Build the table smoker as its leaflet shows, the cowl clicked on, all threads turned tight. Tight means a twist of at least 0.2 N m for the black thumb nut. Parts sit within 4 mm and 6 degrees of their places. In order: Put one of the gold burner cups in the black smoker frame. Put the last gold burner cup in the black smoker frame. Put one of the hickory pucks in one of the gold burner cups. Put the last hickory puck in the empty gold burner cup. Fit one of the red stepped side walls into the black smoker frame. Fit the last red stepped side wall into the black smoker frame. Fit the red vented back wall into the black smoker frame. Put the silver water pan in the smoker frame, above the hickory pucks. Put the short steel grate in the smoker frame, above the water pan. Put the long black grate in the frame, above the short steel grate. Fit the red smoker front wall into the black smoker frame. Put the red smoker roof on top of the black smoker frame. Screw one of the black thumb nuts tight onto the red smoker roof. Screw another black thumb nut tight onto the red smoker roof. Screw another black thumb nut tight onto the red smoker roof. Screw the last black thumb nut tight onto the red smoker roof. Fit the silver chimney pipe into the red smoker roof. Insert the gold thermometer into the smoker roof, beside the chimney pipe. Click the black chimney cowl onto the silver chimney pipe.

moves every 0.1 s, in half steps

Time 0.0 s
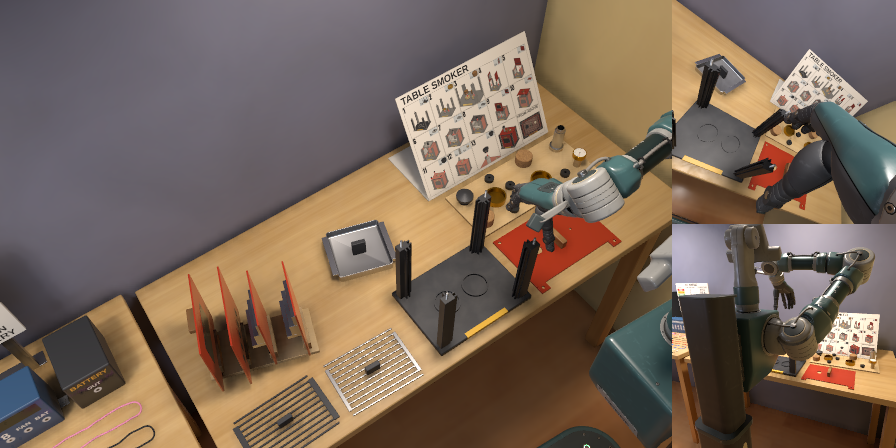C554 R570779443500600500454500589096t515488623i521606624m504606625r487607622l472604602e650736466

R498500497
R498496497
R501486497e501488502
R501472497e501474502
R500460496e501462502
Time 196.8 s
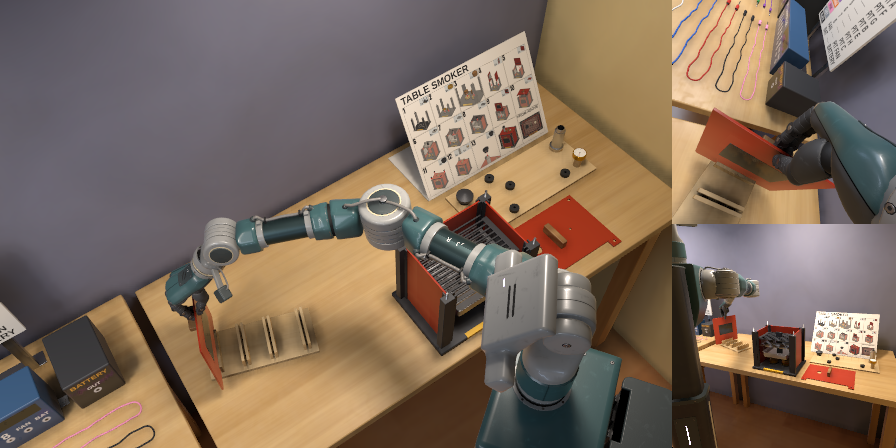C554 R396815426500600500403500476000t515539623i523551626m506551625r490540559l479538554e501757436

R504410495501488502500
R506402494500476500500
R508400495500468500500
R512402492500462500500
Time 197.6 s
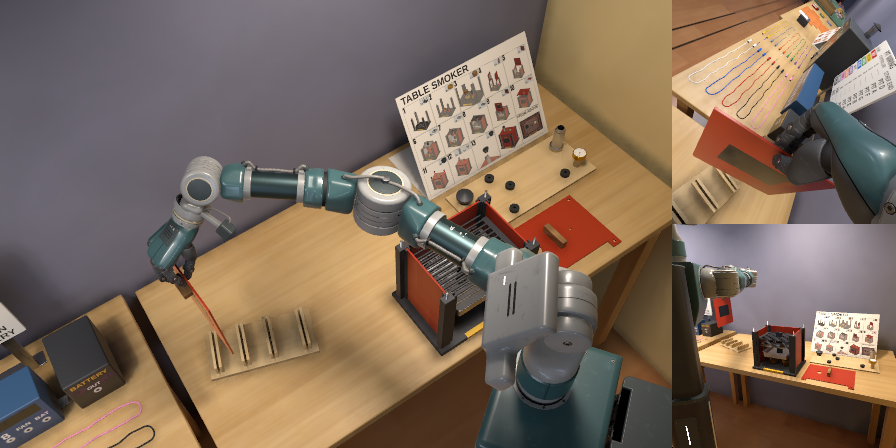C554 R401777424498600498422498438000t515539623i523552626m506551625r490540559l479538554e499742434

R548414482500462500500e502464492
R555420479500462500500
R565428475500462500500
R574438474498462501500
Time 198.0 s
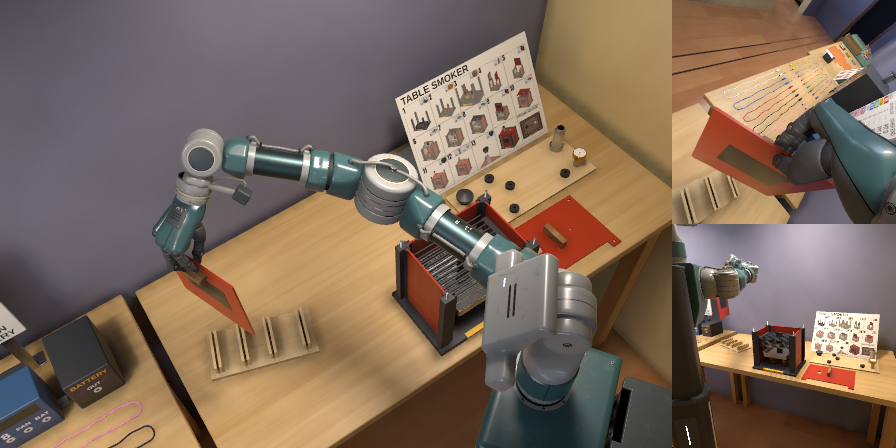C554 R412760420498600498442497418000t515539623i523552626m506551625r490540559l479538554e502735435

R580448473497460499500
R583458471497460499500
R584466468499462498500e532496527
R588474468499462498500e533500529
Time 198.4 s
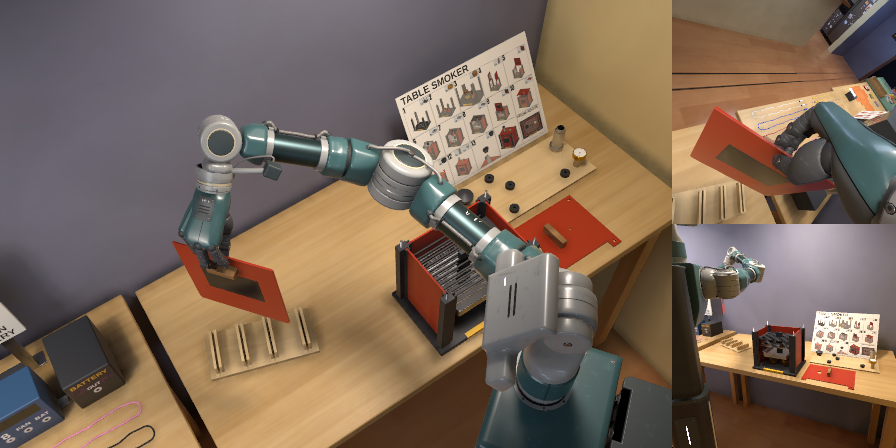C554 R428751415498600496468495406000t515539623i523552626m506551625r490540559l479538554e509734442

R588480468499464498500e532506527
R579488471499468498500e526512522
R565494475498472497500e522510517
R548498482498480497500
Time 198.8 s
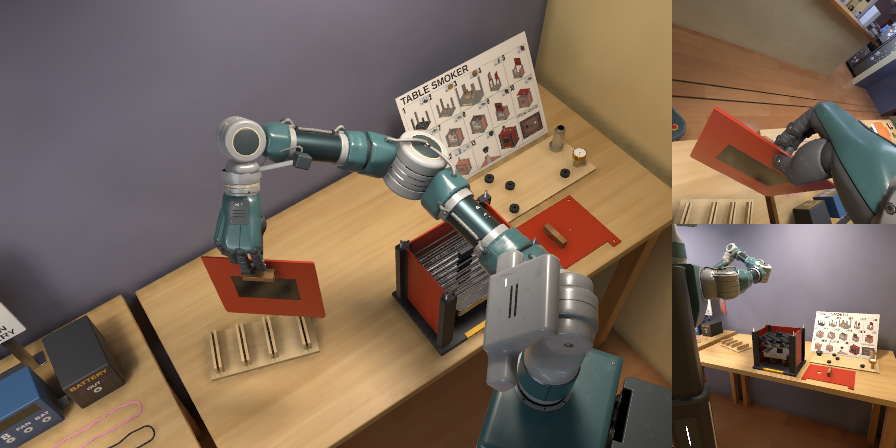C554 R443748410499600495489495401000t515539623i523552626m506552625r490540559l479538554e515735447

R531498485499488498500
R518498491499494498500
hold
R502498496
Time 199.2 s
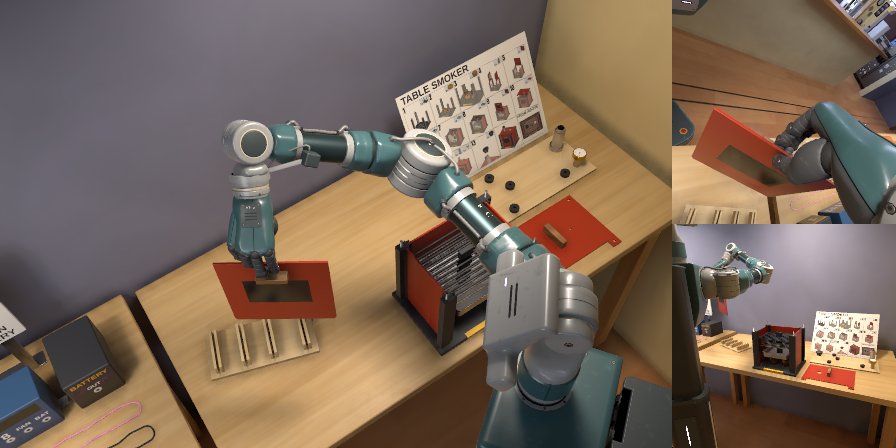C554 R449748408500600494497494400000t515539623i523552626m506551625r490540559l479538554e516736449

hold
hold
hold
B499498500
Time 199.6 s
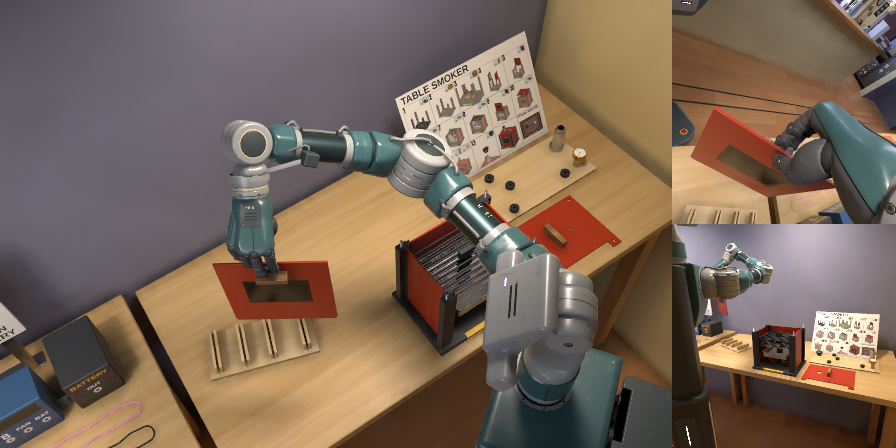C554 R448748408501600494497494400000t515539623i523552626m506551625r490540559l479538554e516736449

B496493500
B491486500
B485477500
B480470500
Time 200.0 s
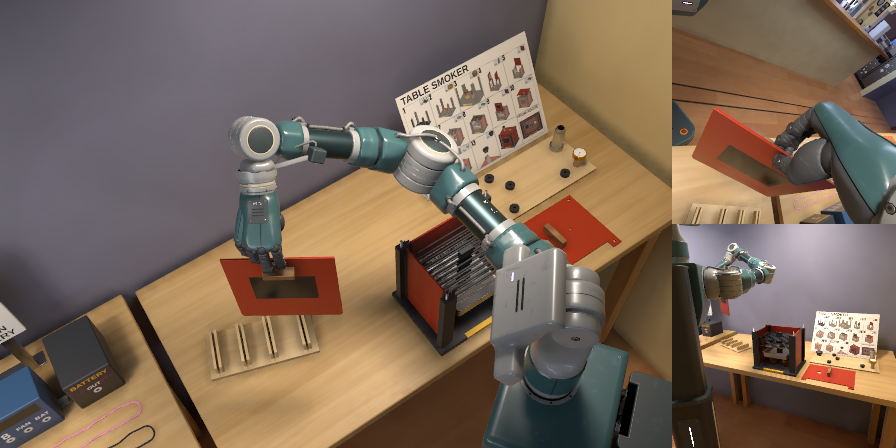C554 R453748411501600494497494400000t515539623i523552626m506551625r490540559l479538554e522736452

B476463500
B473458500
B471453500
B469451500
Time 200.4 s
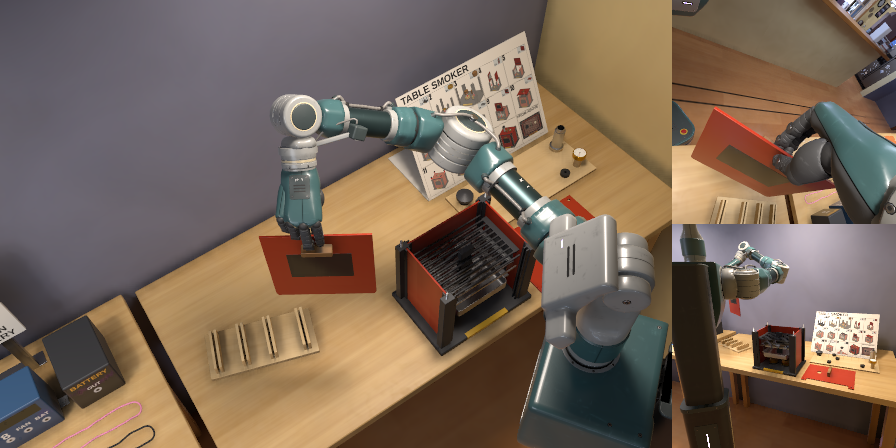C554 R470748423500600494497494400000t515539623i523552626m506551625r490540559l479538554e538736463

B467449500
B466448500
B467447500
B468449500
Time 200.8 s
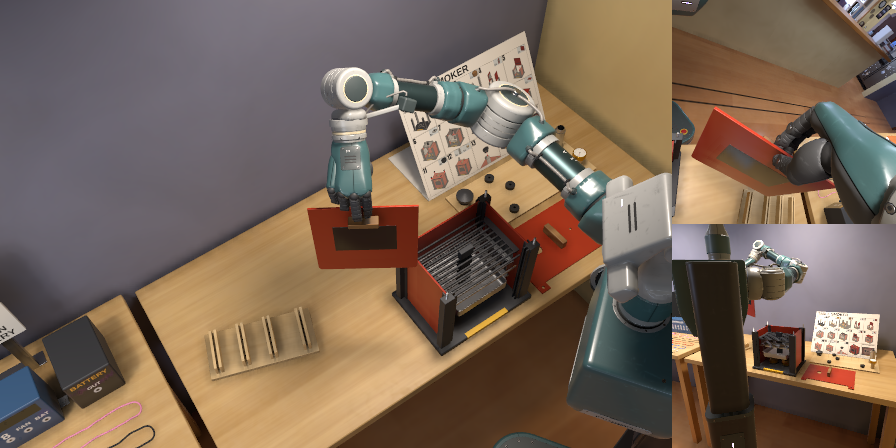C554 R492748437500600494497494400000t515539623i523552626m506551625r490540559l479538554e560736477

B469452500
B472456500
B475461500
B479467500
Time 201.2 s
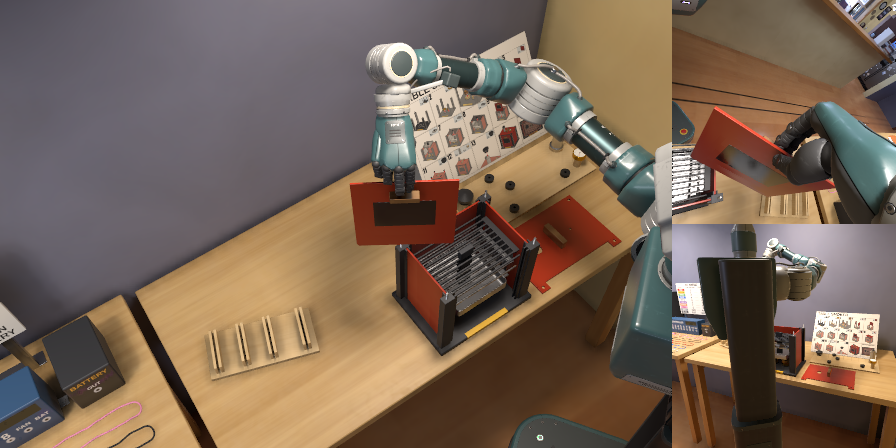C554 R511748449500600493497494400000t515539623i523552626m506552625r490540559l479538554e578736490

B483473500
B488481500
B493489500
B497496500
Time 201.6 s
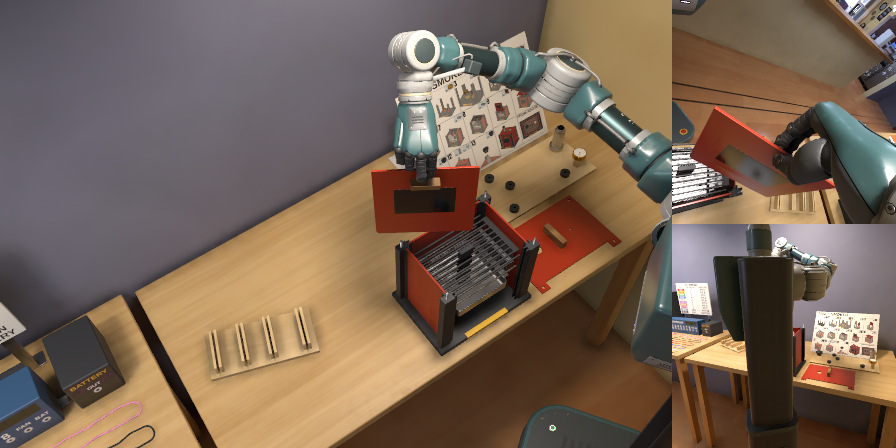C554 R519748455500600493497493400000t515539623i523552626m506552625r490540559l479538554e586736495

hold
hold
hold
hold
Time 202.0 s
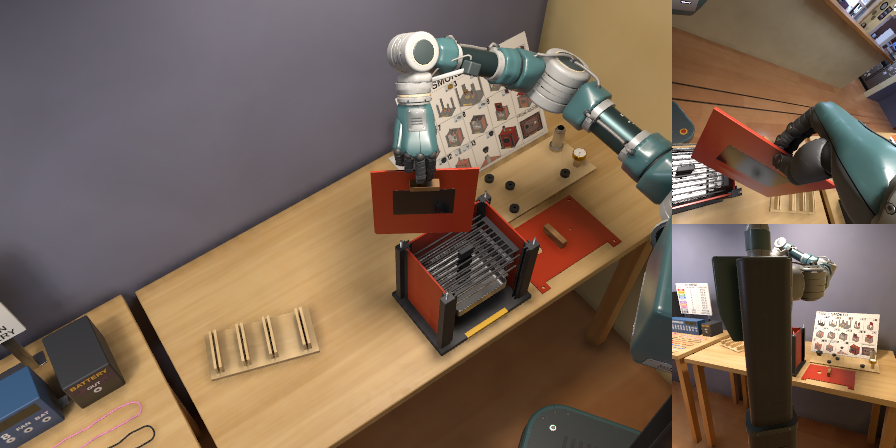C554 R519748455501600494497494400000t515539623i523552626m506551625r490540559l479538554e587736495

hold
hold
hold
R515498490500494500500
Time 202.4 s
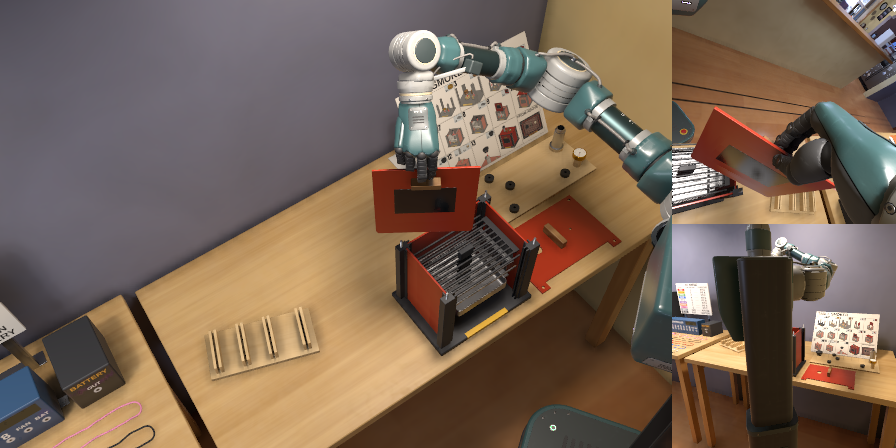C554 R519748455501600493497494400000t515539623i523552626m506551625r490540559l479538554e587736496

R533498484500486500500
R550498478500478500500
R563498472500472500500
R574500467497466499500e521512515
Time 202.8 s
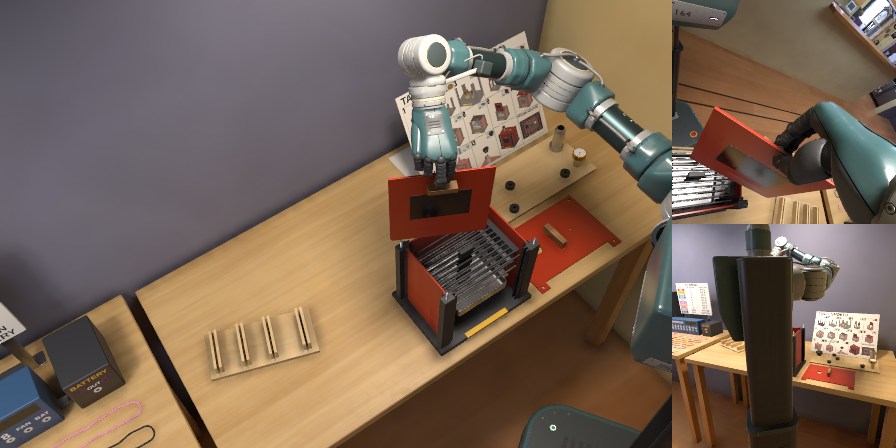C554 R528748451501600494511493401000t515539623i523552626m506551625r490540559l479538554e590738498

R579502464497462499500e517512513
R581506463499462498500e514514510
R579510464499462498500e516516511
R570516468499466498500
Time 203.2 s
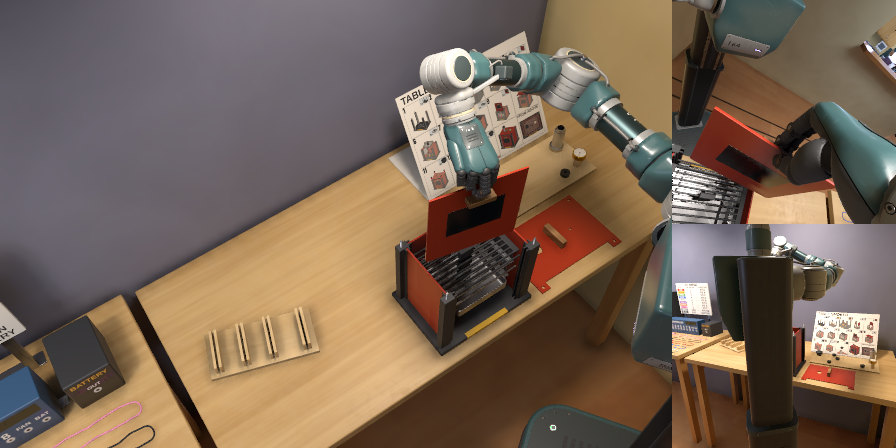C554 R545750444503600493537492408000t515539623i523552626m506551625r490540559l479538554e593741500

R557518474499472498500
R538520481499480498500
R521518489499486498500
R510510494499492498500
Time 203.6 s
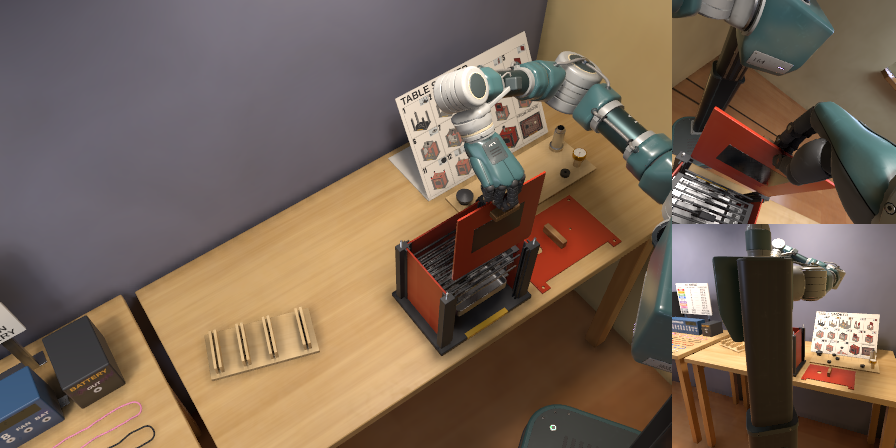C554 R553755441505600493552491415000t515539623i523552626m506551625r490540559l479538554e595744501

R504502495
hold
hold
hold
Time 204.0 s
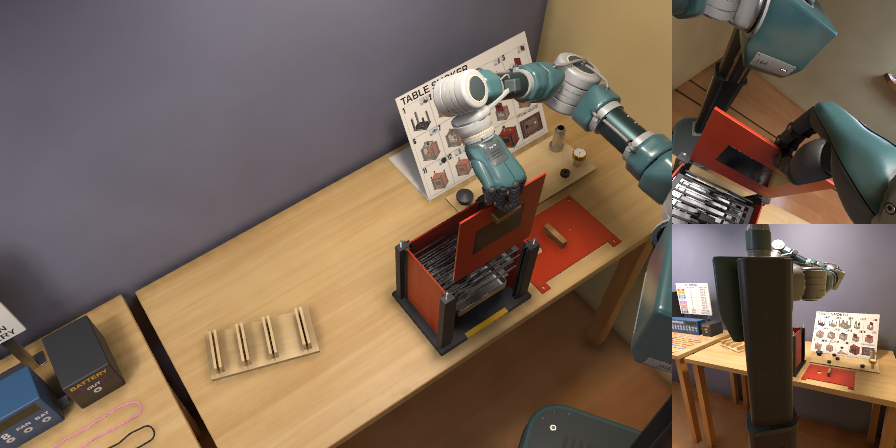C554 R554755441505600493553491416000t515539623i523552626m506551625r490540559l479538554e594744501

hold
R500498496
hold
hold
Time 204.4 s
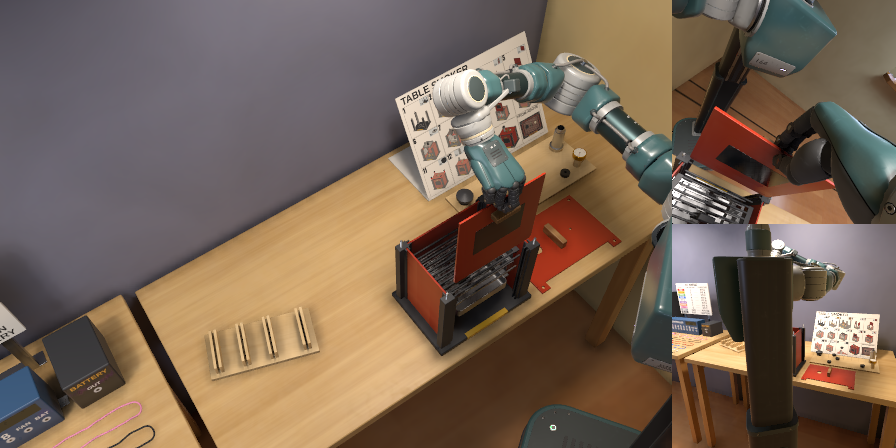C554 R553755441505600493553491416000t515539623i523552626m506551625r490540559l479538554e594744501

hold
R502504492
R503510486
R501516487
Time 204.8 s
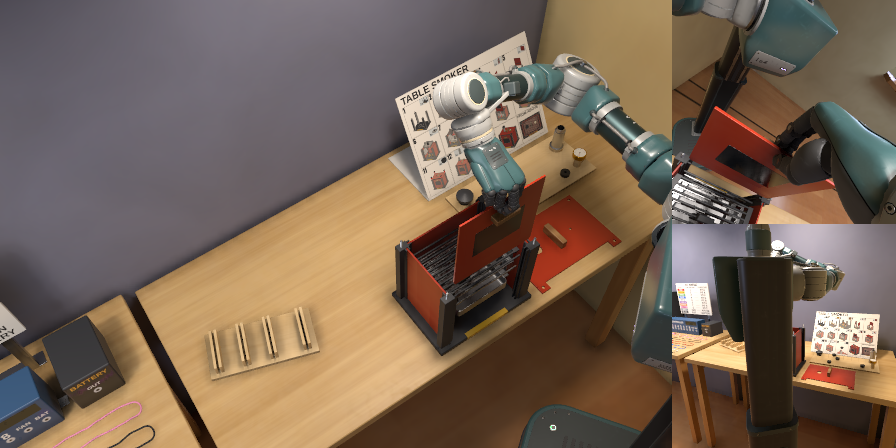C554 R554756439505600493553491416000t515539623i523552626m506552625r490540559l479538554e594745501

R500520493
R501520497
R503518498
R502514496
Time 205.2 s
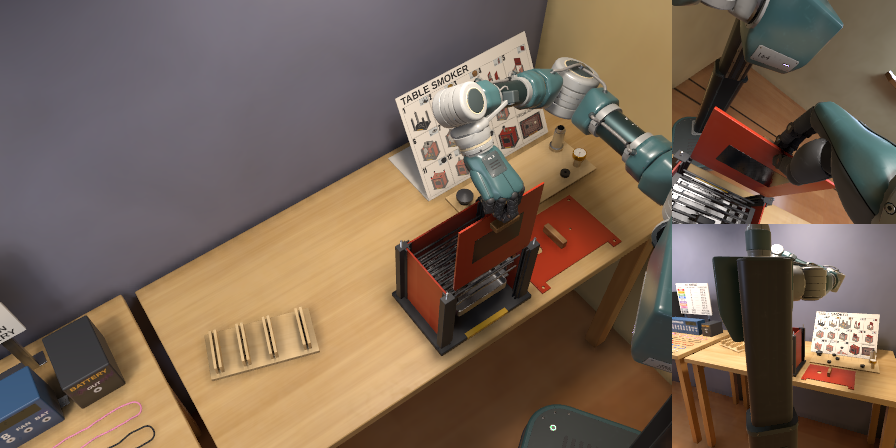C554 R553761439505600493553491416000t515539623i523552626m506551625r490540559l479538554e595748501

R502510496
hold
hold
hold
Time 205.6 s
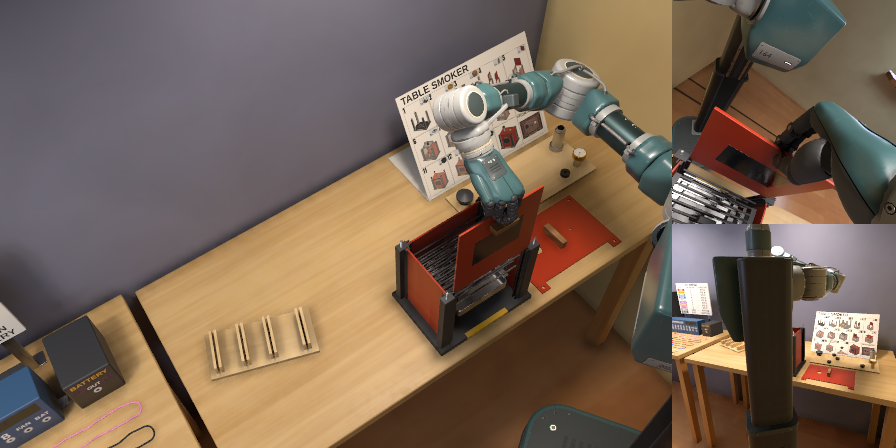C554 R554763439505600493553491416000t515539623i523552626m506552625r490540559l479538554e595749502

R501500497
R501504497
R501506497e502500503
R502508496e504498502
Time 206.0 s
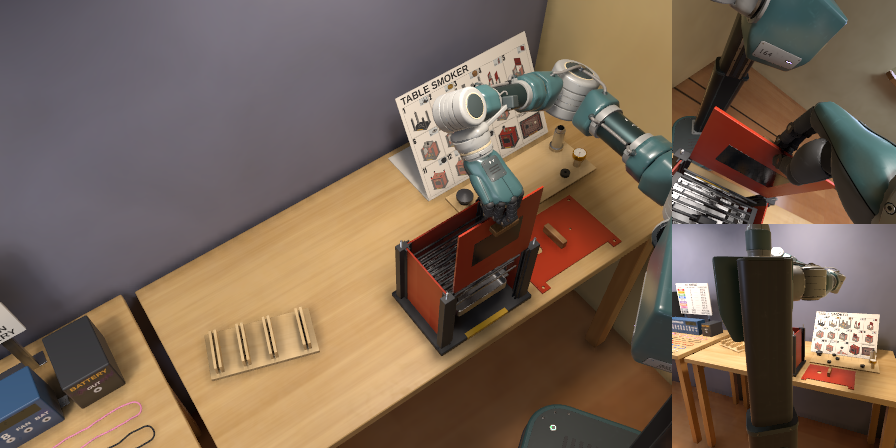C554 R553764439505600493553491416000t515539623i523552626m506552625r490540559l479538554e595749502

R502508496
R502508496
R501506497
R501506497
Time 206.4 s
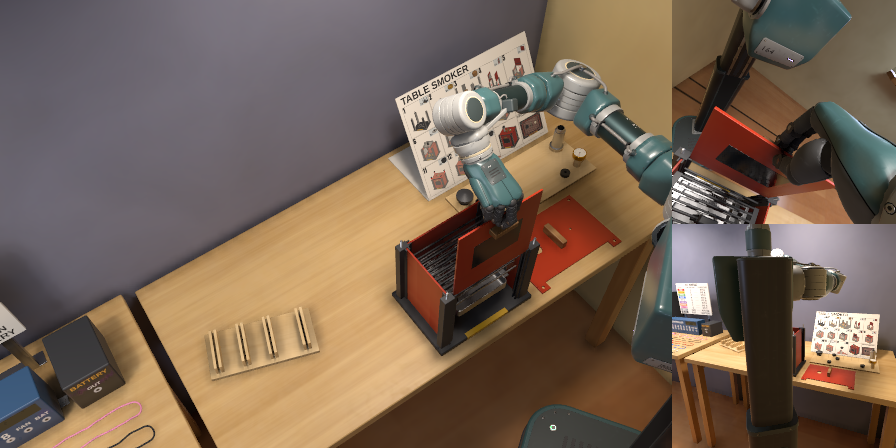C554 R554766439505600493553491416000t515539623i523552626m506552625r490540559l479538554e596749502

R502508496
R502508496
R502506496
hold
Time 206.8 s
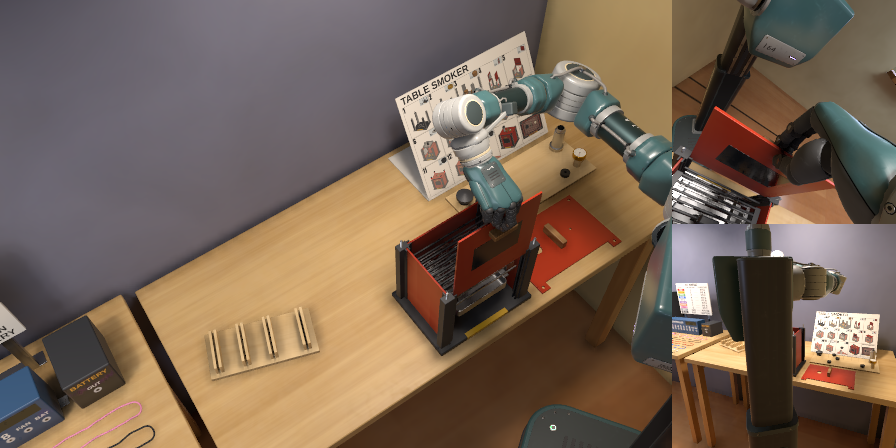C554 R554768439505600493553491416000t515539623i523552626m506551625r490540559l479538554e596751502

R501498497
hold
hold
R502514496
R501532494
